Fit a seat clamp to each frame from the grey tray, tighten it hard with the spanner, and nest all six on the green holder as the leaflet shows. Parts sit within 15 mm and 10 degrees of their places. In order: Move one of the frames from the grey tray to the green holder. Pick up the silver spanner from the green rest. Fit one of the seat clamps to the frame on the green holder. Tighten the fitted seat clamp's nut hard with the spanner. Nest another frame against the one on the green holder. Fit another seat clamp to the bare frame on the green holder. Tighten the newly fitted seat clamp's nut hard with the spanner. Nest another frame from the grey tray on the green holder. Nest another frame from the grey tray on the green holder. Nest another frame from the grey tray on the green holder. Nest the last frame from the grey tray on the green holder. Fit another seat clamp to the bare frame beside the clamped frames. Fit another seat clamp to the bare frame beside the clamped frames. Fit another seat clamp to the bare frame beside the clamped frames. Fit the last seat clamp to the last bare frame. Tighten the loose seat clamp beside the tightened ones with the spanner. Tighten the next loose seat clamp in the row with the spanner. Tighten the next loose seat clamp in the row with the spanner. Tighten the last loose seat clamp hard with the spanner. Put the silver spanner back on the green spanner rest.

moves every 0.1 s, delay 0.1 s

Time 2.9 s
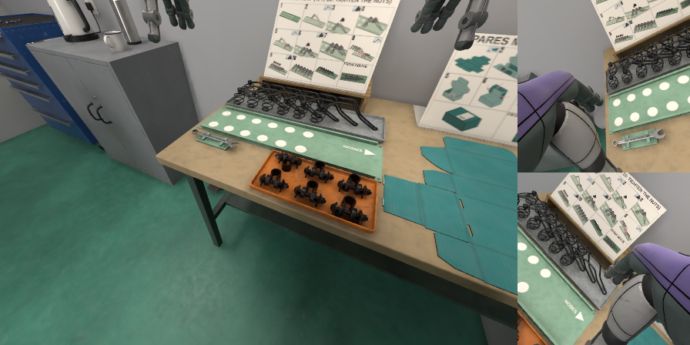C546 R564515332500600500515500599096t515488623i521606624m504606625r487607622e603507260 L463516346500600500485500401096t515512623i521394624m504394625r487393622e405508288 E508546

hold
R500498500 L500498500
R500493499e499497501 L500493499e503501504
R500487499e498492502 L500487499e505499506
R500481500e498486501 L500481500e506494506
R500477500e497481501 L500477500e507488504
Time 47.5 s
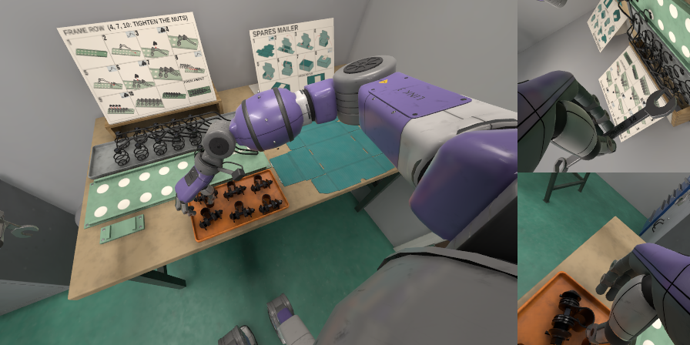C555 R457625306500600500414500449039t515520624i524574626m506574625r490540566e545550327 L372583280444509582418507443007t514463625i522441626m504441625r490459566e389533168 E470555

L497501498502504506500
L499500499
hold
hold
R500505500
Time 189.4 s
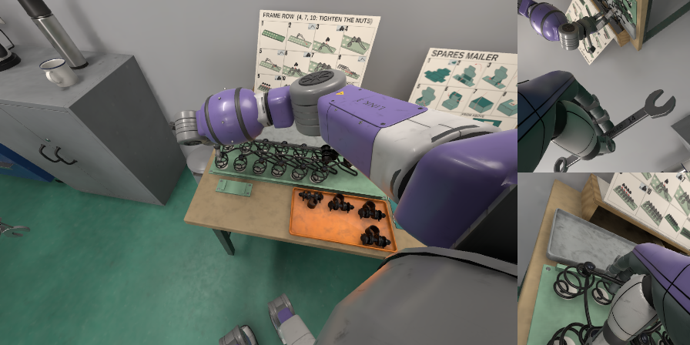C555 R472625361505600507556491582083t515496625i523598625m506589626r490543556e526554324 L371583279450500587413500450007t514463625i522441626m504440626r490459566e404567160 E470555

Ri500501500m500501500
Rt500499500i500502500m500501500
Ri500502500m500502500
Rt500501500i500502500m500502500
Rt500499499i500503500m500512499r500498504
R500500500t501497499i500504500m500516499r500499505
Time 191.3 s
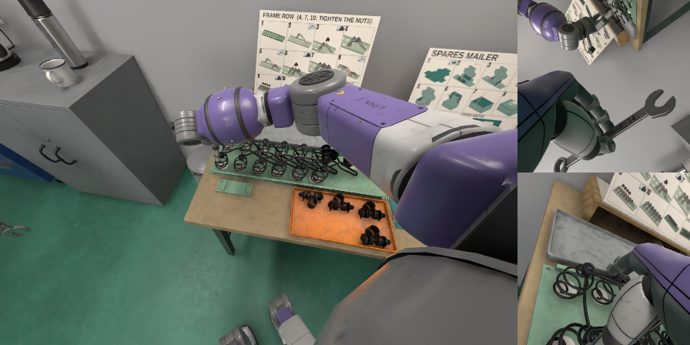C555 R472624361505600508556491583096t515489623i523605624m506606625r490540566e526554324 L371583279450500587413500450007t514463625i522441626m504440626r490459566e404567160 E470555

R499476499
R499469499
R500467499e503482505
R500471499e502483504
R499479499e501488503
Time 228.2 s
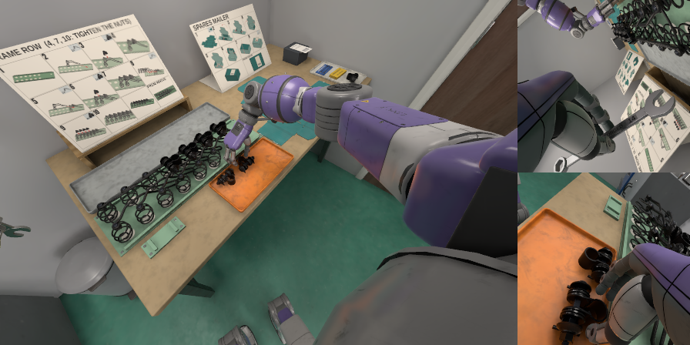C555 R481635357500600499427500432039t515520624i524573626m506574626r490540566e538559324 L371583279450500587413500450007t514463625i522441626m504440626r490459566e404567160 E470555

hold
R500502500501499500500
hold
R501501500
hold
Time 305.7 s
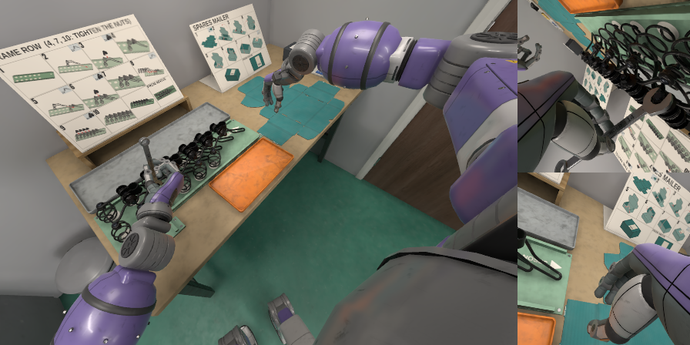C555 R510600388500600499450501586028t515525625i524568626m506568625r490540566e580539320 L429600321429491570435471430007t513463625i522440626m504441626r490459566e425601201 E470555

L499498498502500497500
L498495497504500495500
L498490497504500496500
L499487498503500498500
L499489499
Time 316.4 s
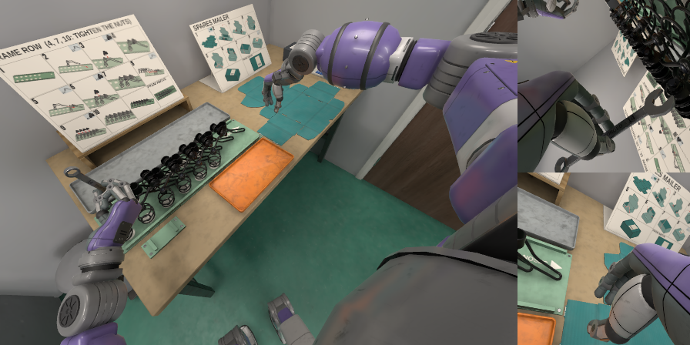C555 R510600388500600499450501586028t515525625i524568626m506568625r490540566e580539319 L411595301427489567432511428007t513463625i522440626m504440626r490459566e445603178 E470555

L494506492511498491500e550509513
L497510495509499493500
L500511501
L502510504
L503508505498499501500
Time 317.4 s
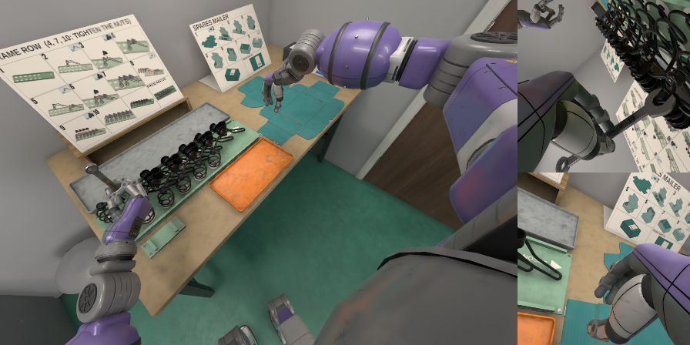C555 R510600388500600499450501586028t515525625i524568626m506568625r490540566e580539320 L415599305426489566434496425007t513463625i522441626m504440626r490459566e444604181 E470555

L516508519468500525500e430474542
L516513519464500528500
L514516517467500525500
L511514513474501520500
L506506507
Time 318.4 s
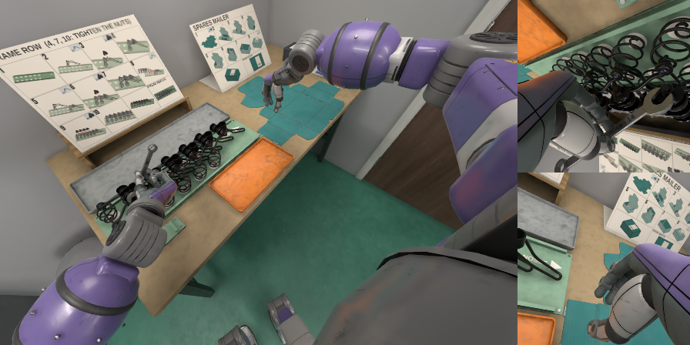C555 R510600388500600499450501586028t515525625i524568626m506568625r490540566e579539319 L424602316430496571452429448007t513463625i522440626m504440626r490459566e413594207 E470555

L481482477532500474500
L477484472537500471500
L479492472535501473500
L481500475530501477500
L483507478525500481500
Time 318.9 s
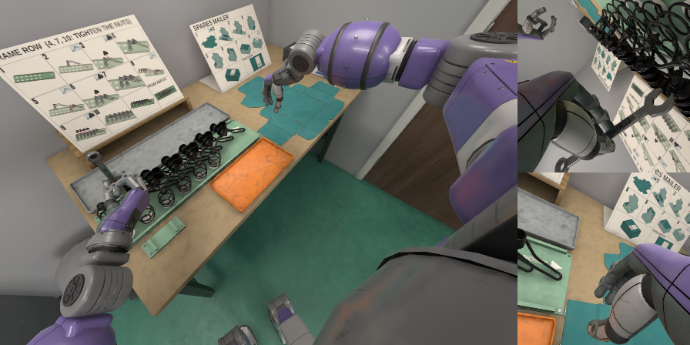C555 R510600388500600499450501586028t515525625i524568626m506568625r490540566e580539320 L414594305427490567433495426007t513463625i522440626m504440626r490459566e424598183 E470555

L487510482519499485500e589518507
L493511490512499490500e556509513
L498510498506499496500e530504513
L502510504
L503509505500499500500
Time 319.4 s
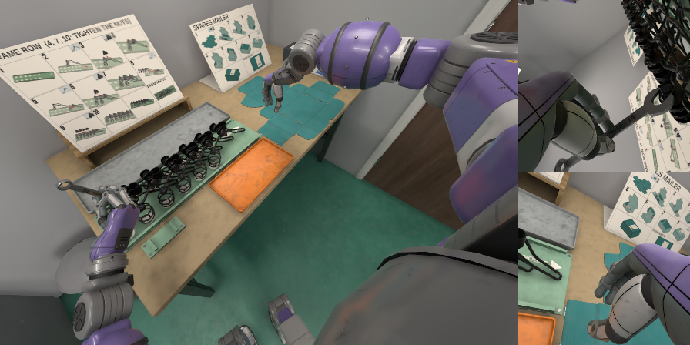C555 R510600388500600499450501586028t515525625i524568626m506568625r490540566e580539319 L410598298425488565435526429007t513463625i522440626m504440626r490459566e461606182 E470555

L504506506496499503500
L507500509488500509500
L510496514481500515500
L513496517477500520500e402481494
L514499517474500522500e403474514
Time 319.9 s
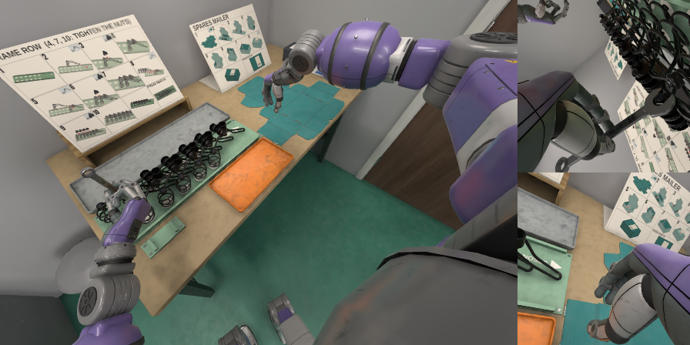C555 R510600388500600499450501586028t515525625i524568626m506568625r490540566e579539320 L414600304426489566434501425007t513463625i522440626m504440626r490459566e449605181 E470555

L516506518469500524500e420473535
L517511520465500527500e443479551
L515516518465500527500
L512517514470500523500
L508509509481500514500
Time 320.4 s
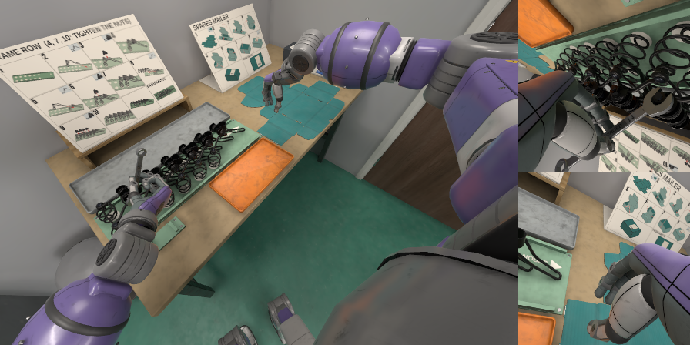C555 R510600388500600499450501586028t515525625i524568626m506568625r490540566e579539319 L421603313429493570446440440007t513463625i522440626m504440626r490459566e414595199 E470555

L504499505493500504500
L503492503500500499500
L503488503503500497500
L500484499509500493500
L494482492517500486500
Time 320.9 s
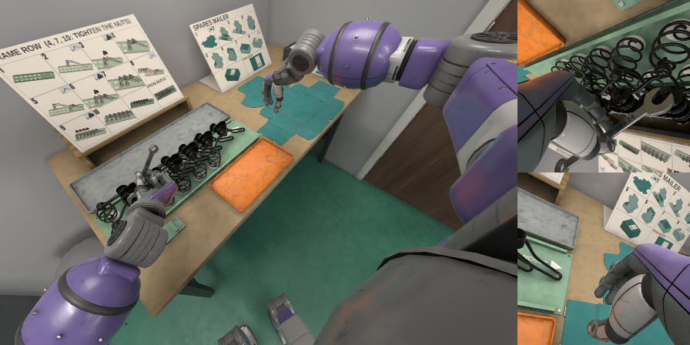C555 R510600388500600499450501586028t515525625i524568626m506568625r490540566e579539319 L424602316430496571453428449007t513463625i522440626m504440626r490459566e414594208 E470555

L484483481527500478500
L477483473537500471500
L477488471537501471500
L480497473532501475500
L482504476528500478500
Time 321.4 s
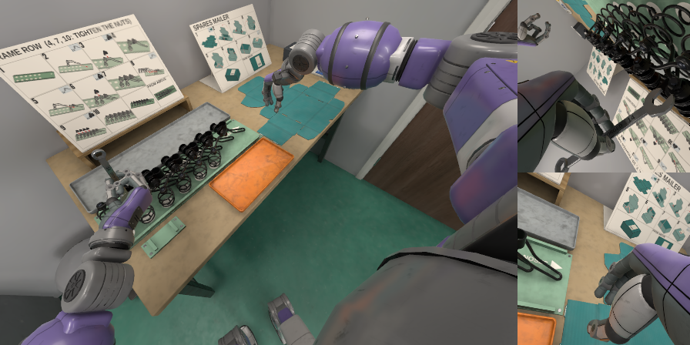C555 R510600388500600499450501586028t515525625i524568626m506568625r490540566e580539320 L416594307427491568434482427007t513463625i522440626m504440626r490459566e422597184 E470555

L485510480521499483500
L491511487514499489500e567510511
L497511496508499495500e536504512
L501510502e518503511
L502510504e511502508
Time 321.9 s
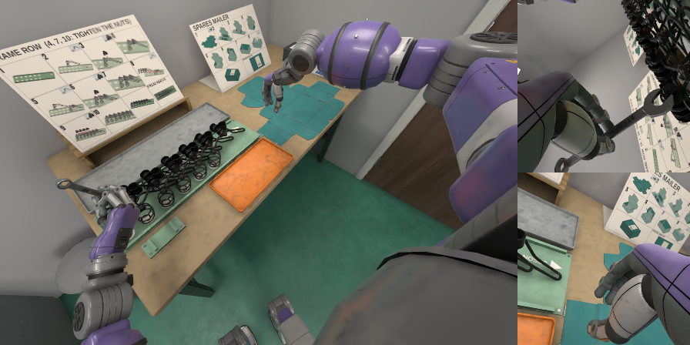C555 R510600388500600499450500586028t515525625i524568626m506568625r490540566e579539320 L410598299424488564435526428007t513463625i522440626m504440626r490459566e460606182 E470555

L503506505498500501500e502501504
L505502508492500506500e482499496
L508499511486500511500
L511496514481500516500
L512497514479500517500
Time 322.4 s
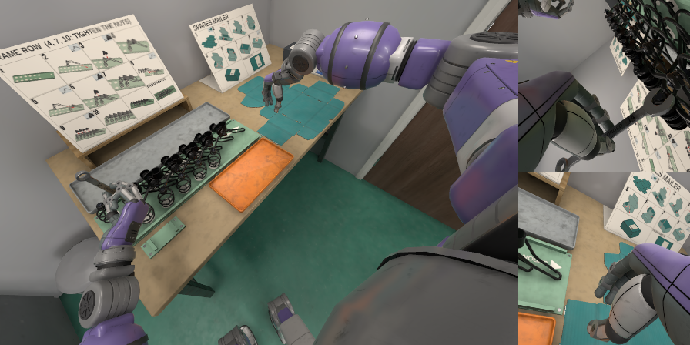C555 R510600388500600499450501586028t515525625i524568626m506568625r490540566e579539319 L413600303425489566433508426007t513463625i522440626m504440626r490459566e454606182 E470555

L510500511480500516500
L506504508484500512500
L504504505489500508500
L503502502494500504500
L501501501
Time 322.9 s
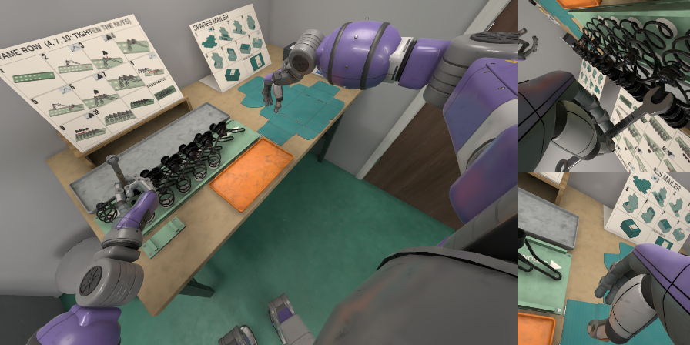C555 R510600388500600499450501586028t515525625i524568626m506568625r490540566e579539319 L417600308428490568436472428007t513463625i522440626m504440626r490459566e419596186 E470555

L500500500500501499500
L499497499503501497500
L498494497505500496500
L498489497504500497500
L499487497503500498500
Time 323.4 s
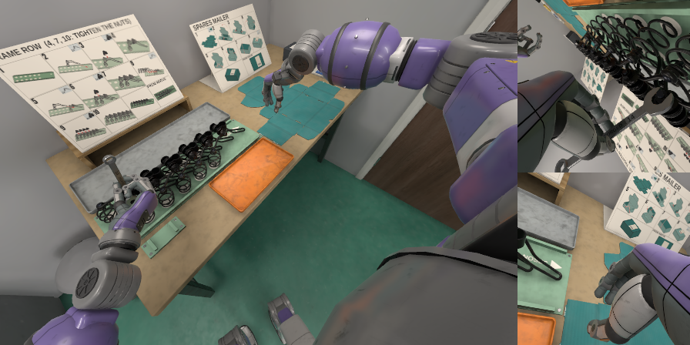C555 R510600388500600499450501586028t515525625i524568626m506568625r490540566e579539319 L417599307428491568435476428007t514463625i522440626m504440626r490459566e420596185 E470555

L499490499
L500495500
hold
hold
L500494499500499500500
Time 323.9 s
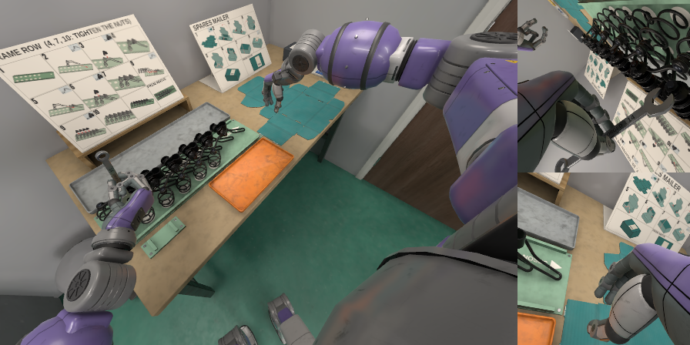C555 R510600388500600499450501586028t515525625i524568626m506568625r490540566e579539319 L416595307428490568434479427007t514463625i522440626m504440626r490459566e419595185 E470555

L501487499501498497500
L504480497502492489500
L507476495504486480500
L509479493505481473500
L510485492506479470500
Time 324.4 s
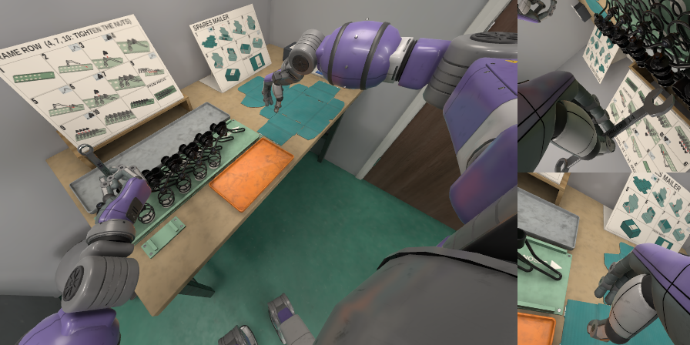C555 R510600388500600499450501586028t515525625i524568626m506568625r490540566e580539319 L418587305418503557443494418007t514463625i522440626m504440626r490459566e422598188 E470555

L510489492507477468500
L508491492507477468500e553517532
L508493491506477468500e530508536
L507495491506478469500e508502538
L507496491506477468500e498498541
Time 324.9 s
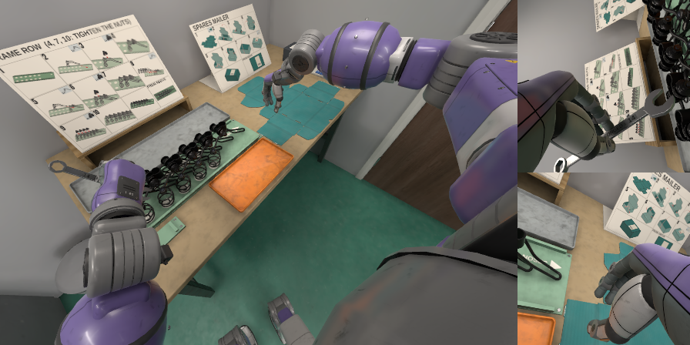C555 R510600388500600499450501586028t515525625i524568626m506568625r490540566e579539320 L422584299417549525486526404007t513463625i522440626m504440626r490459566e445608202 E470555

L506498491506478469500e493495539
L505499491507478469500e503495534
L505503491506477469500e521498528
L505509490506477468500e527498522
L505516490506478468500e518499512
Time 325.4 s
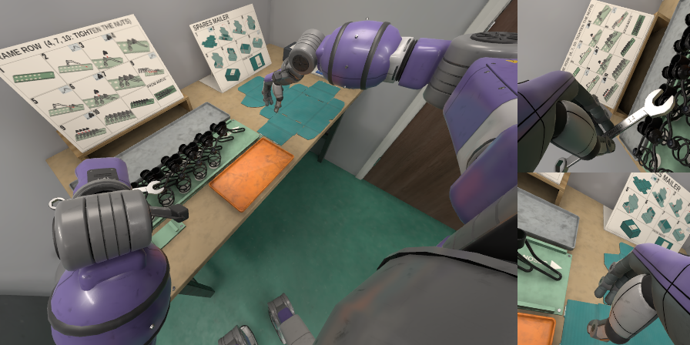C555 R510600388500600500450500586028t515525625i524568626m506568625r490540566e580539320 L427586293451587505541529414007t513463625i522440626m504440626r490459566e448606220 E470555

L503526490505479471500e506501498
L502534491505482475500e511504486
L501542493504487481500e517507474
L501544496502492489500e514506469
L501544498501496495500e494503465
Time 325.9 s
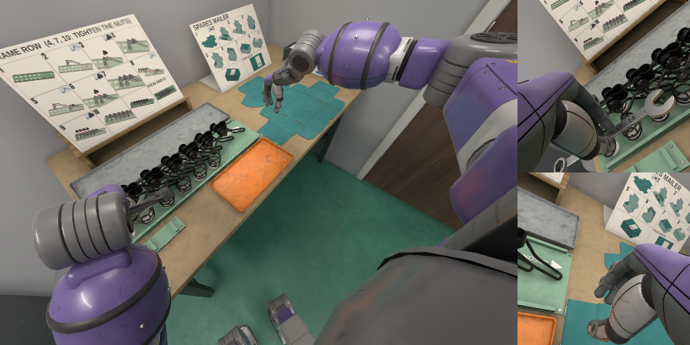C555 R510600388500600499450501586028t515525625i524568626m506568625r490540566e580539319 L430603289492600504574509434007t513463625i522440626m504440626r490459566e456607217 E470555

L500545499e474501464
L500546500e464498467
L500545500e471497473
L500541500e486498480
L500536499e498499485
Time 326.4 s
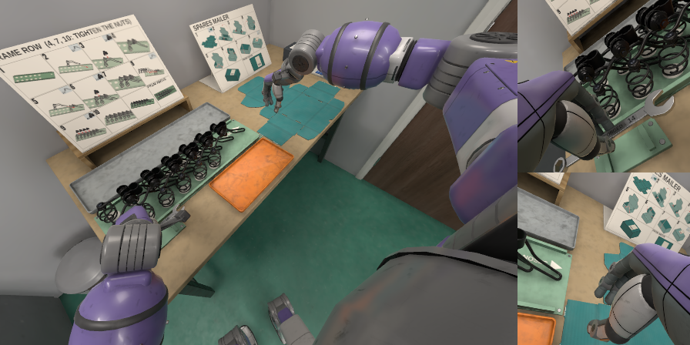C555 R510600388500600499450501586028t515525625i524568626m506568625r490540566e580539320 L430625289494600504576507435007t513463625i522440626m504440626r490459566e446608201 E470555

L500525500
L500516500
L500507500
hold
hold
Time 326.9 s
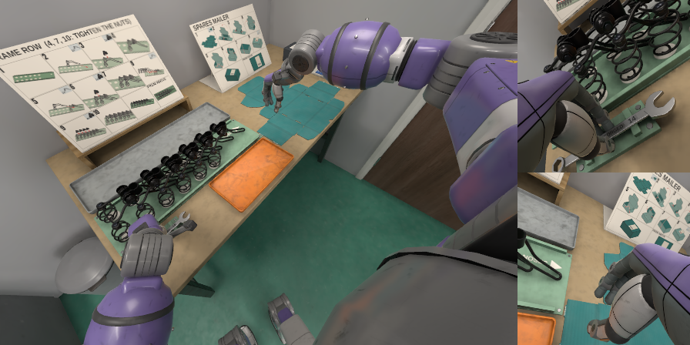C555 R510600388500600499450501586028t515525625i524568626m506568625r490540566e579539319 L430637289495600504576507435007t513463625i522440626m504440626r490459566e446607196 E470555

L499500500t499498500i499507498m500506498
Lt500499500i500502499m500502499
Lt500500499i500499500m500499500
Lt500499499i500497500m500497500
Lt500500499i500497500m500497500
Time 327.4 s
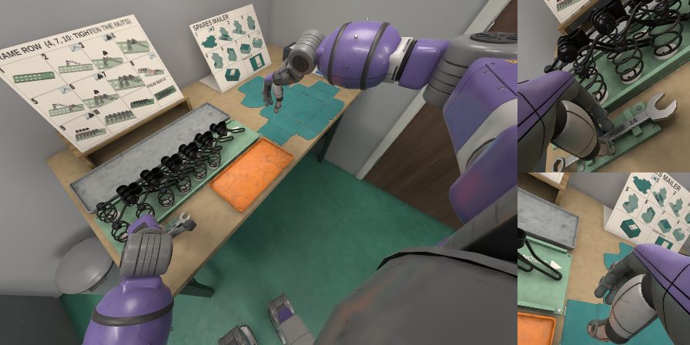C555 R510600388500600499450501586028t515525625i524568626m506568625r490540566e579539320 L430637289495600505576507435011t513465625i522440626m504440626r490459566e446607196 E470555

Lt500501500i500497500m500497500
Lt501506500i500495500m500495500
Lt501509500i501494500m501494500
Lt502508500i502497500m502497500
hold
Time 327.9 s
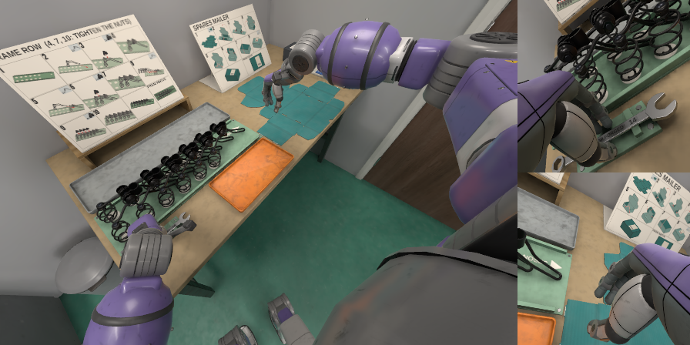C555 R510600388500600499450501586028t515525625i524568626m506568625r490540566e579539320 L430637289495600505576507435023t514471625i522433626m505433626r490459566e446607196 E470555

hold
Lt500499500
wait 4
L500499500
L501494499
L503488498
L507478494
